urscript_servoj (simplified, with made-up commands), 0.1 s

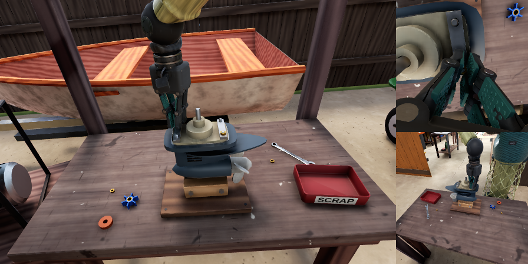R joints 122 32 41 108 -69 -55 -110, 714 -156 256, 0 0 -100, 21 98 0, 8. Torso joints 703. Base. Camera 236 -331 553, 80 20 -56, 20 -98 -7
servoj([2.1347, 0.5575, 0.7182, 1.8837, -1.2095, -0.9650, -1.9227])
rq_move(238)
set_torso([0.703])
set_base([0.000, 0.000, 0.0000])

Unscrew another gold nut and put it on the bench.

servoj([2.1340, 0.5597, 0.7197, 1.8829, -1.2100, -0.9670, -1.9399])
rq_move(255)
set_base([0.000, 0.000, -0.0002])
